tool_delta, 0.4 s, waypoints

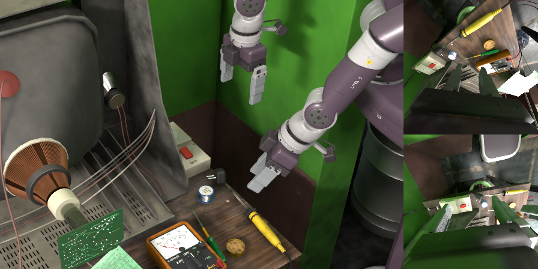R 124 877 1247, 0 100 0, 59 0 -81, 94. L 154 952 1027, -46 88 7, -18 -1 -98, 40. Camera 1113, 3 63 77, 100 -4 0

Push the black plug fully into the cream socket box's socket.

R500500500 L479467528526480529500
